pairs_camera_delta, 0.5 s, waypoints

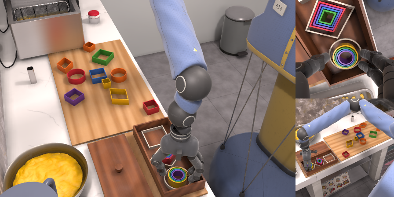R 94 233 1087, 1 74 67, 99 7 -9, 67, tips 0 -46 177, 15 44 178, -15 44 178. Base. Camera 958, 0 -75 -67

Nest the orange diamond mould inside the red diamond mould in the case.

position x=-44 y=-62 z=+21 grip=+5 thumb thumb_x=+0 thumb_y=-3 thumb_z=+0 index index_x=+0 index_y=+3 index_z=+0 middle middle_x=+0 middle_y=+3 middle_z=+0 | base forward=+0 left=+0 turn_left=+0.0
